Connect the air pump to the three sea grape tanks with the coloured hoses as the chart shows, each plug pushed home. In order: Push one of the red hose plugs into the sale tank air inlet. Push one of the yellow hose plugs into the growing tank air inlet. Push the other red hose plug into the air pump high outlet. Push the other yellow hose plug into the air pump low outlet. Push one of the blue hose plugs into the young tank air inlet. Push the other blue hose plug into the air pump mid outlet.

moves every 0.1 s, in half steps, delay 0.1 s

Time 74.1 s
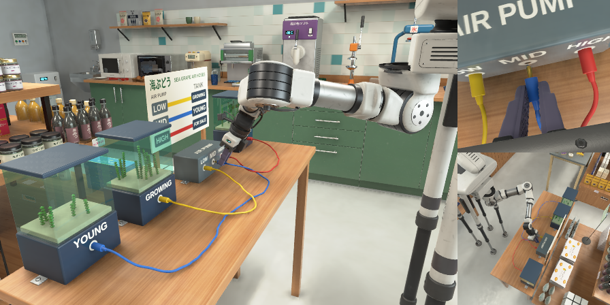C519 R493609527457589519541500591013e524528431

R491502505
R489500506
R489500506
R488500507503500500500
R487500506
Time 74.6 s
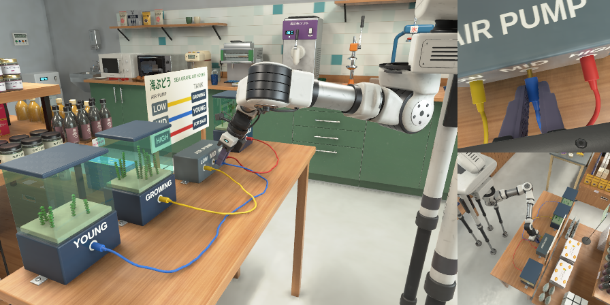C519 R491609528458589518540500591013e523528432

R485500507502500503500
R485500507
R481500508
R478500507502500506500
R476500509
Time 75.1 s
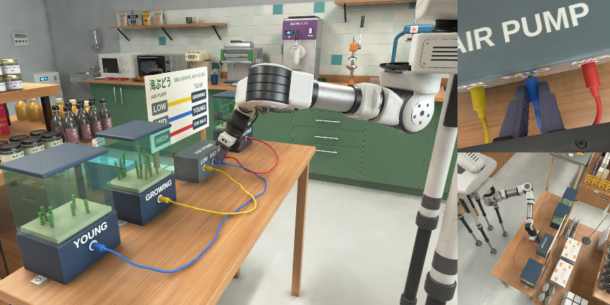C519 R489609529457588519540500591013e523529432

hold
hold
R490500503502500503500
R498500501501500502500e502494499
R503500500500500500500
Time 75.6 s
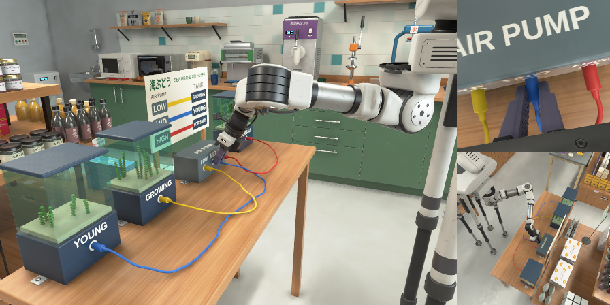C519 R489609529457588519541500591013e523529432

R504500499
R504500499
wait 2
R504500499502500499518
R503500500
hold
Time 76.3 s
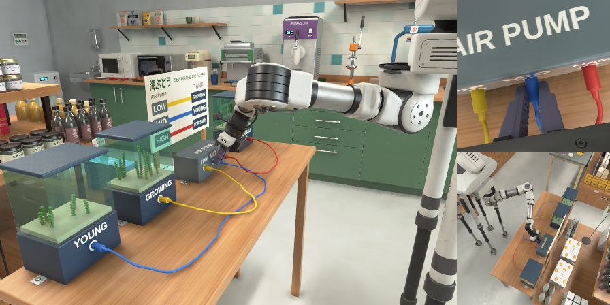C519 R489609529457588519540500592013e523529432

hold
hold
hold
hold
hold
hold
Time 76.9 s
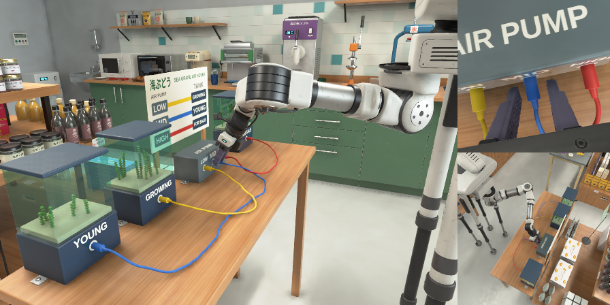C519 R490609529457588519540500591031e523529432

R515472490
R533440484e517456479
R548418477e525438470
R559416474e523462464
R563420471e521482456
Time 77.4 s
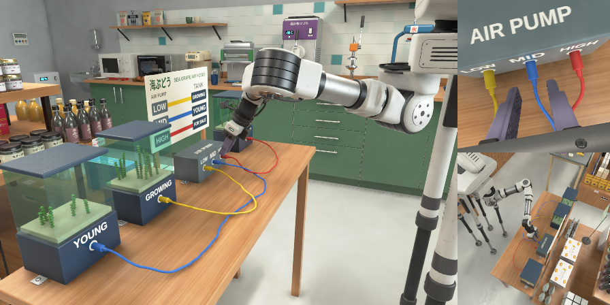C519 R499594525457588519540500591031e527519426

R563428471e520484461
R554440475e517492469
R542456479e509508475
R523478487e502516486
Re499508496
